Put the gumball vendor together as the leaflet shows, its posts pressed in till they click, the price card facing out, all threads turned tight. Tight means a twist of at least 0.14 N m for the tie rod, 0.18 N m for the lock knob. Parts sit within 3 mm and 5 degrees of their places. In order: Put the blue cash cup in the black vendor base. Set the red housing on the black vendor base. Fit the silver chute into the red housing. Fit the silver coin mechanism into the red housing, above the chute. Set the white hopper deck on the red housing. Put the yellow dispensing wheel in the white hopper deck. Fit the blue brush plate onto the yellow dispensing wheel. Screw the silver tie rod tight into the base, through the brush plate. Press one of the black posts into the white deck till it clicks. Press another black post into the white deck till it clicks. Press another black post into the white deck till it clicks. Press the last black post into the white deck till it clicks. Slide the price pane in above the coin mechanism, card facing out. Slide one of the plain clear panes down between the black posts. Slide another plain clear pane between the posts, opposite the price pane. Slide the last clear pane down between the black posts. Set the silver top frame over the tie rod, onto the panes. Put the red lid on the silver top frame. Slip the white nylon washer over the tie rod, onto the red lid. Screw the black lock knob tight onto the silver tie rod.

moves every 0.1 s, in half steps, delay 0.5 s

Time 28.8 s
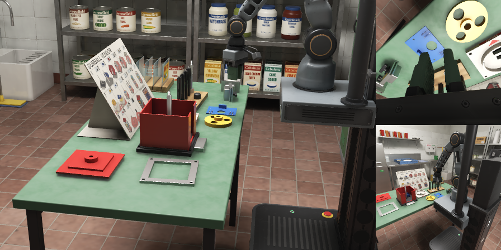C523 R539647722499600499442499419018e593533715

R500490512500506500540 B500500500
R501482530500514500540
R500496562500526500540
R499516589500538500540
R498528606501546498500
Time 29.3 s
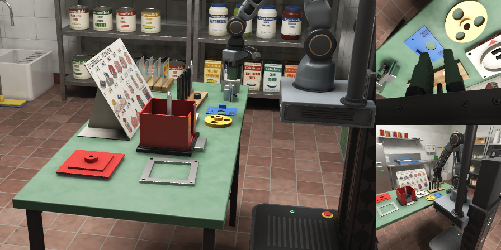C523 R539647721499600499443499418018e593533715

R502530613503550499500
R503532616502552501500
R502532617502552501500
R500532616503550499500
R500532616501550498500
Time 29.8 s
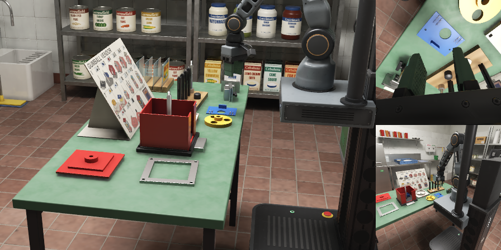C523 R539647737499600499425498434045e593533719

R500532616501552498500
R501530615503552499500
R502530608503548499500
R502530597503542499500
R499534564502528501500
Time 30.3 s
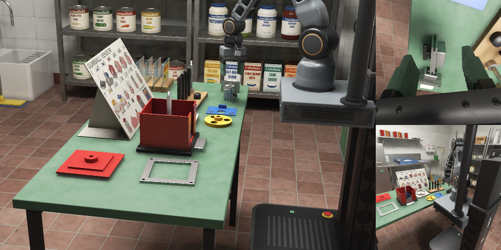C523 R540656768499600499403499476062e583539734

R500532530502514501500
R500520509
hold
R500502500
hold
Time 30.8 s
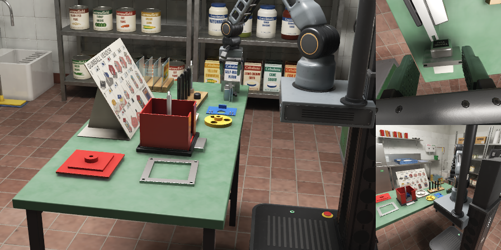C523 R541664797500600500402500519062e578550752

R500502500
R500514500
R500530500
R500542500
R500546500
R500540500
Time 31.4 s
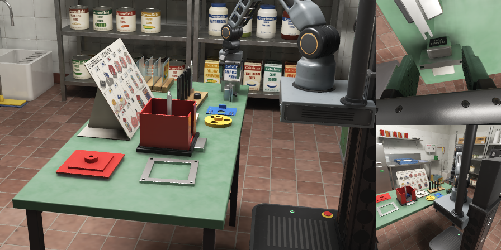C523 R542668799500600501403500522062e576554756

R500532500
R500518500
hold
hold
R500498500500500500460
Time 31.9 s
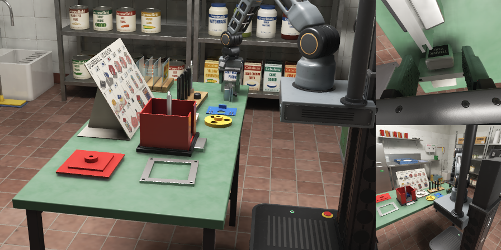C523 R542677799500600501403500522062e573560760

R500500500500500500460
R500502500500500500460
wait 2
R500500500500500500460
R500500500500500500460
R500500500500500500490
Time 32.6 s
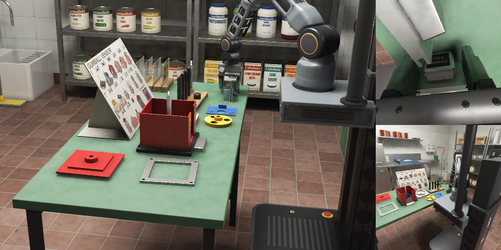C523 R541681799500600501403499522062e572562761

R500500500500500500490
R500500500500500500490
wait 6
R500478500
R501454498
R498424492500498500500
R492406482500494500500
R479416447498482499500
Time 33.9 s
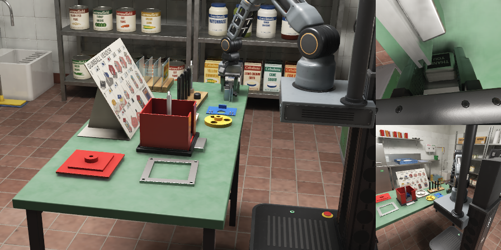C523 R542681799500600501403500522043e572562761

R466438413498470499500
R459462393500464500500
R455478386500464500500
R455484384500462500500
R455484382500462500500
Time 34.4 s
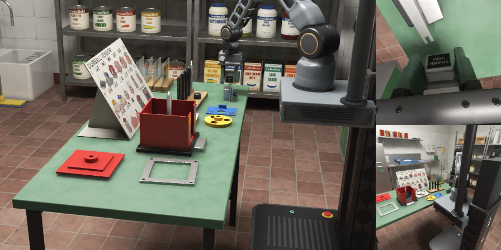C523 R540663796499600501402499519043e577549751

R457484383499462502500
R460484382497460501500
R463484381498460499500
R466484379500460500500
R469484378499460502500
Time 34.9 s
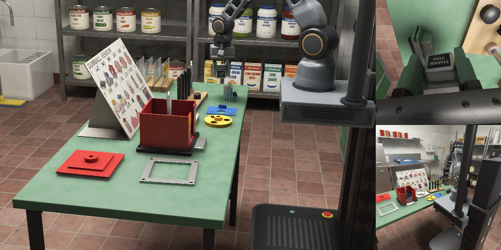C523 R528655766500600501401500485043e576542733

R474484378497460501500
R476484377498462499500
R480482375500462500500
R484482375499460502500
R489484375499460502500
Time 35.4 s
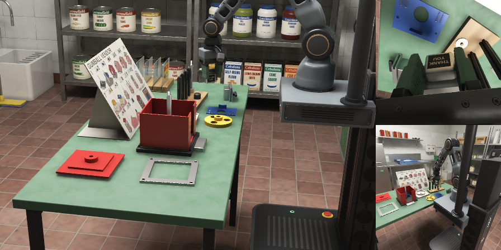C523 R518651737500600501412500453043e575540722

R492484374500460500500
R494484374498460499500
R494484374498460499500
R495484376499462502500
R495488381499464502500
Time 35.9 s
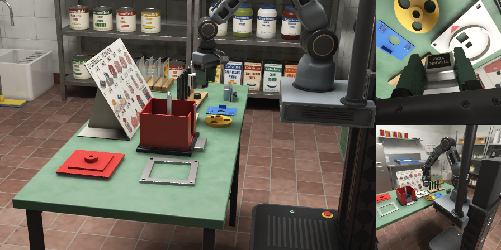C523 R511645700499600500438500422043e575540706

R495496392500466500500
R496516432498478499500
R498530471
R498522495499498502500
hold
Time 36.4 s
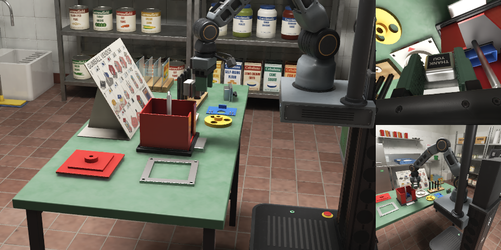C523 R509641666499600500471500404043e573544693

R500502500
hold
hold
hold
R499500502
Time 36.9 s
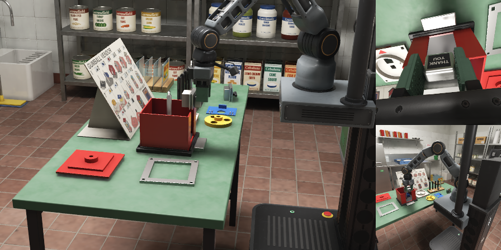C523 R508645654499600500484500401043e570548688

R497506501
R497510501
R497510501
R498510499
R500510500
R500506500
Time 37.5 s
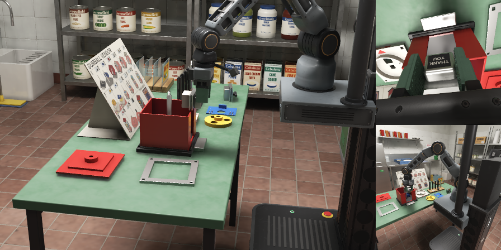C523 R508645654499600500484500401043e570548688

hold
hold
R500522500
R500546500
R500568500
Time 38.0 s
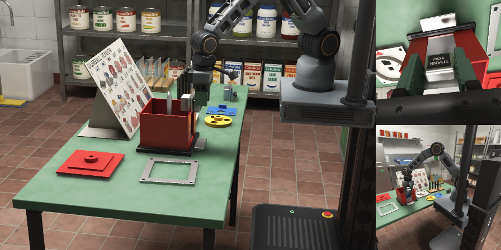C523 R508648654499600500484500401043e568549687

R500576500
R500580500
R500574500
R500554500
R500532500
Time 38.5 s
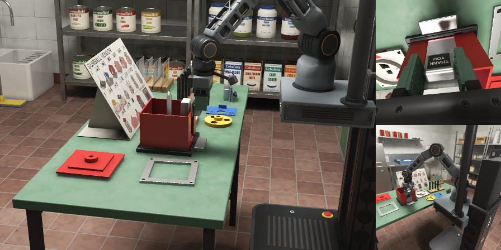C523 R507655654499600500484500401043e564553685

R500514500
hold
hold
R499500502500500500511
hold
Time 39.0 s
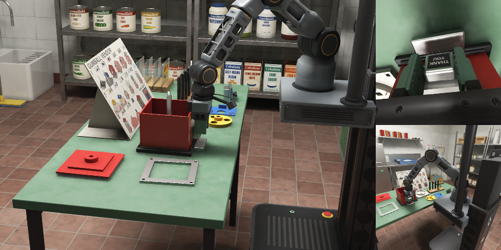C523 R507673654499600500484500401043e558561681

hold
hold
hold
hold
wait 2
R500480500
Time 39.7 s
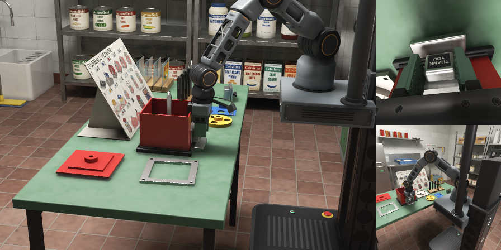C523 R507675654499600500484500401047e558562681

R503456504
R512440520500506500497
R522440544501514498500
R533462577501524498500
R545488605500532500500
R553502616500536500500
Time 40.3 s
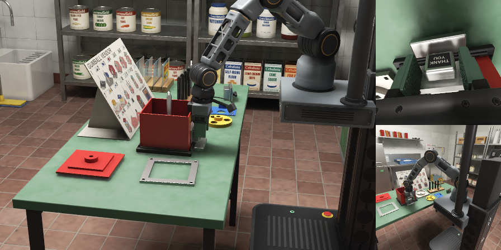C523 R507672654499600500484500401054e559560682

R554502617500538500500
R552502618501538498500
R549502618501538498500
R544502620503538499500
R539500620503538499500
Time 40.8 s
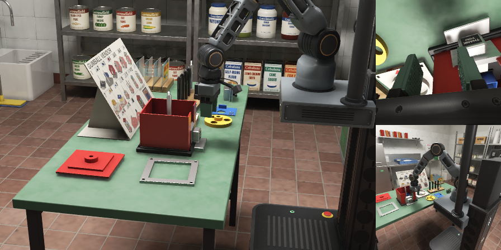C523 R515662670499600500467500406051e566549692

R533500623500538500500
R529502626500540500500
R521502628503540499500
R514502629503540499500
R507502627501540498500
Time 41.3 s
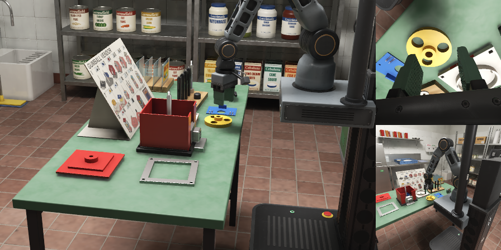C523 R531663705500600500433500426051e575540710

R502500629500540500500
R498500632502540501500
R498502629503538499500
R498502624503538499500
R496504614503534499500
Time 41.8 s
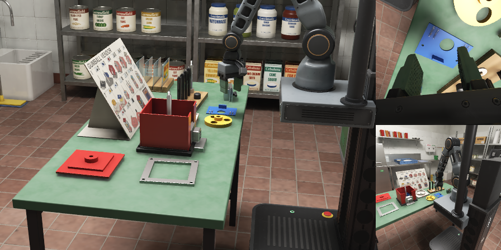C523 R538663736500600500412500452051e577539723

R497516580500524500500
R497526542500514500500
R498518517
hold
R499502502
